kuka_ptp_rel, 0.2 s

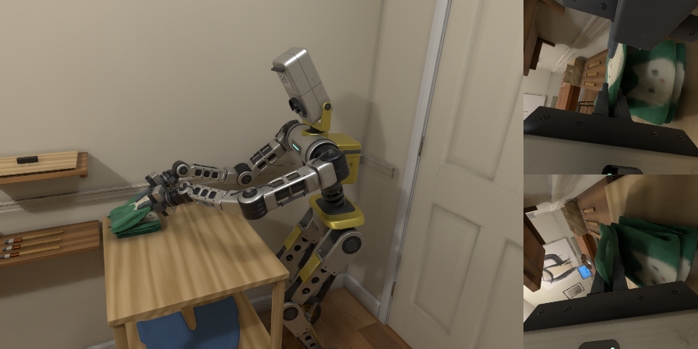R joints 47 0 -18 62 19 -47 87, 722 -83 878, 81 30 -49, -48 -12 -87, 8. L joints 70 11 -81 61 20 -33 -15, 704 -15 877, 84 -34 -43, -49 -12 -87, 8. Torso joints 347. Base. Camera 523 1240 1488, -20 -91 -36, -98 21 2

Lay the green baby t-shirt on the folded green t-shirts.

R: PTP_REL {A1 -0.23, A2 0.12, A3 0.03, A4 0.18, A5 0.09, A6 0.05, A7 -0.08}
R: GRIP(7.1)
L: PTP_REL {A1 0.01, A2 0.06, A3 0.06, A4 -0.06, A5 0.46, A6 0.16, A7 -0.05}
L: GRIP(7.9)
